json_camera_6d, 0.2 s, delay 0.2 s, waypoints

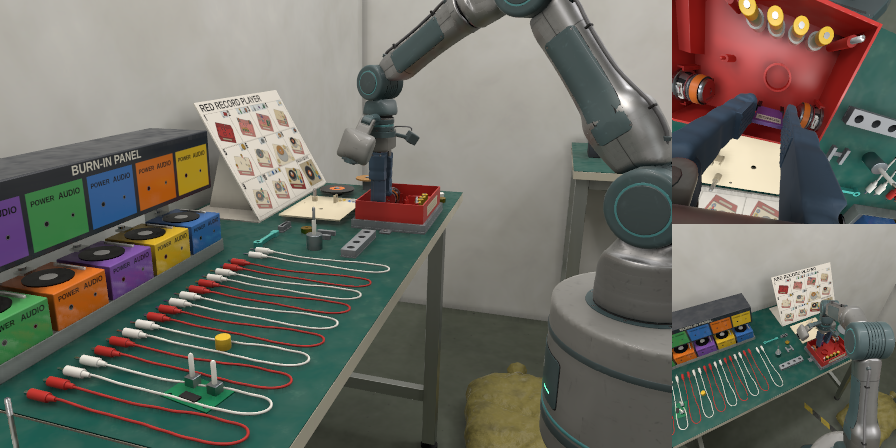R 96 -62 1332, 1 97 26, -34 25 -91, 35. Base. Camera 382, -1 -96 -29
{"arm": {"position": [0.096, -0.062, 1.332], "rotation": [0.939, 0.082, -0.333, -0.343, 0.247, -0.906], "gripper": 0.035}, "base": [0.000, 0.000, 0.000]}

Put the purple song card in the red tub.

{"arm": {"position": [0.096, -0.048, 1.336], "rotation": [0.939, 0.079, -0.335, -0.344, 0.247, -0.906], "gripper": 0.000}, "base": [0.000, 0.000, 0.000]}
